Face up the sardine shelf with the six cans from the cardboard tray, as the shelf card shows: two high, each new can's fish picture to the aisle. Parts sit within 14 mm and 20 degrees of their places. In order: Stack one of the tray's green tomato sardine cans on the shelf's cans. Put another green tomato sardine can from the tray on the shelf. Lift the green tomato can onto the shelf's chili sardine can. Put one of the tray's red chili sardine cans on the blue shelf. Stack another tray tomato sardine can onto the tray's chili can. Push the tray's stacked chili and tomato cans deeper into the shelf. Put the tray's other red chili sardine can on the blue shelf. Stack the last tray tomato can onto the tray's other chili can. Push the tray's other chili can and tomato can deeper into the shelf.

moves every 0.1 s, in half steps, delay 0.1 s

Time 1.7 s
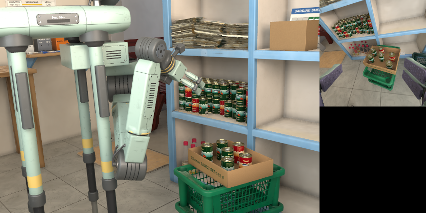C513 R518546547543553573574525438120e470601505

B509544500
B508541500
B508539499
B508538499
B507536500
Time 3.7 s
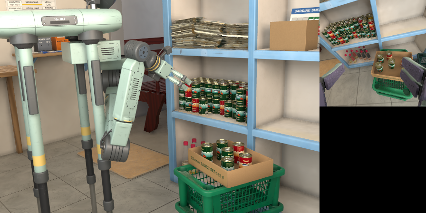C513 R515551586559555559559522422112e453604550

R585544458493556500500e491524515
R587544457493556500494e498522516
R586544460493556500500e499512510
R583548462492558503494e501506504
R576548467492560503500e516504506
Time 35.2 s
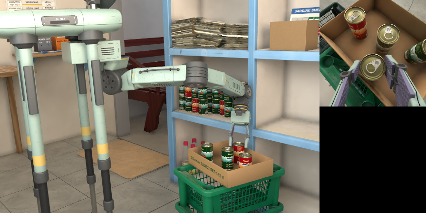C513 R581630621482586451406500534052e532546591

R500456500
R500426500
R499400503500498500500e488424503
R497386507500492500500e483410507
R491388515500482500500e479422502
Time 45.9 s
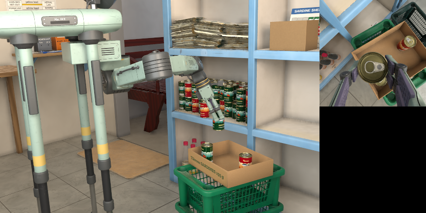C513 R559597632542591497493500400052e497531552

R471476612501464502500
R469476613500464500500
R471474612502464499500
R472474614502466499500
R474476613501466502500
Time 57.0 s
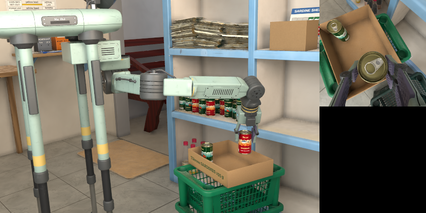C513 R580606590502590544600499497052e490545545

R477464592501514502500
R474484603501516502500e498468504
R471496612500518500500e503466508
R471496612502520499500e507468510
R471496612503520501500e515466516
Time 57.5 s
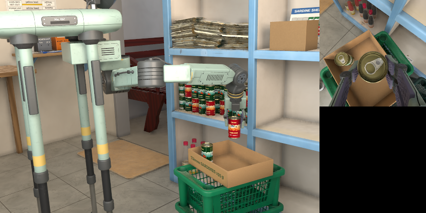C513 R574602614507590542599500484052e490537546

R469496616503520501500
R469496613500518500500
R469496613500518500500
R470496615500520500500e546474544
R471496612500520500500e551490545
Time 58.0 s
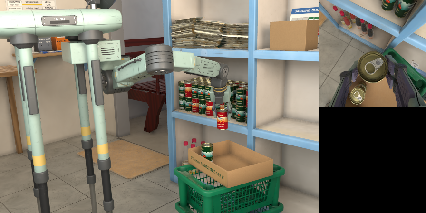C513 R566601645515590541594500466052e497526553

R474496613502518499500e557506546
R474496617502518499500e564500561
R477500618501518502500e569512569
R480500616500518500500e568504582
R485502615502518499500e563494595
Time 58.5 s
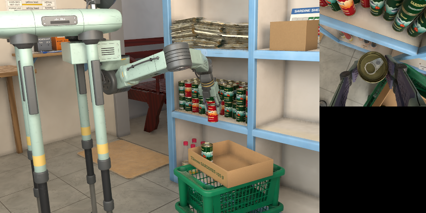C513 R560601676521590537587500451052e514526569

R489502615502516499500e556488604
R495504606503514501500e547494601
R499504589502512499500
R500504569500508500500
R502502547500506500500
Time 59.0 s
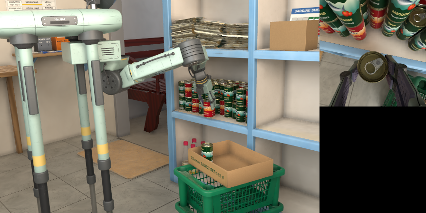C513 R558602704526590535580500440052e528524594

R503500522
hold
hold
hold
R510506508
R518512517
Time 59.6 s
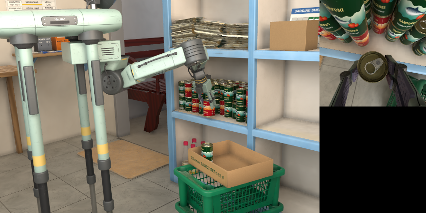C513 R559602709527590534579500438052e531525601

R525518524
R526518526
R519520518
R514520510502500499510
hold
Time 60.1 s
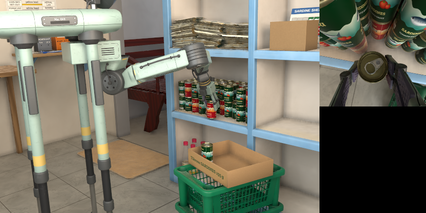C513 R565607714527590534579500438052e534529607

R501504502500500500500
hold
hold
hold
R491490487
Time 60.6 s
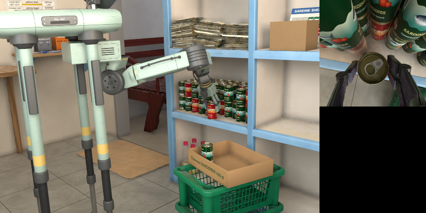C513 R565609715527590535579500439062e534530608

R479478471
R467466453
R458464439500504500500e476476437
R460476428500520500500e476490434
R468492423500538500503e481510438
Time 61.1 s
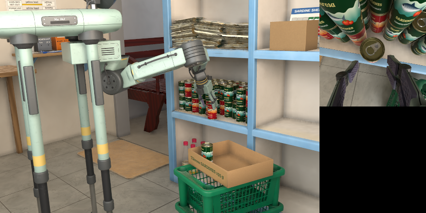C513 R559603706528590535578500438062e530525598

R480504422500550500500e484508453
R488512424502558499504e485496469
R492516426501562497500
R491520424499566498500
R492518426500564500500
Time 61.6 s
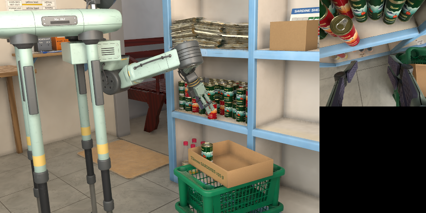C513 R553603685541589520542500409066e525525586

R491518424500564500500e502530484
R492516426499562498503e505538485
R493518423499564498504
R492516426499562498500
R494518425497564499500
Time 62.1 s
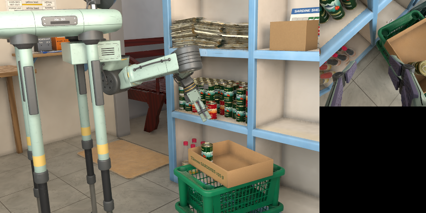C513 R550608665546588494486501401070e524530582

R494518425497564499500
R494518425499564498500
R492518426497562499500
R492518426497562499503
R495520427497562499500
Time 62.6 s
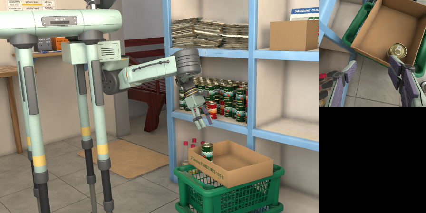C513 R548613645536588468433500426070e523532578

R495522427497562499500
R494522432497556499500
R495522441497548499500
R498516456497536499500
R497510471499524498500
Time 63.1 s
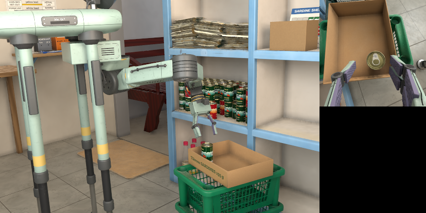C513 R546619626513587452404500473073e519537571

R500506486500512500500
hold
R500500500
hold
R500502500
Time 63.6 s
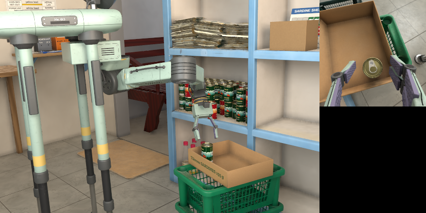C513 R546620623509587451402500481073e519538570

R500518500
R498536501
R499552503
R500562500
R502552499
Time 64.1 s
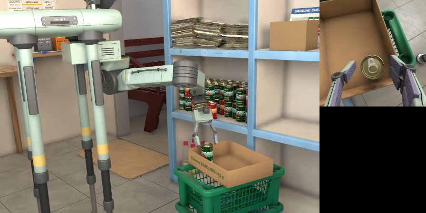C513 R546630623509587451402500481073e521544571

R500534500500500500470
R498516501
hold
hold
hold
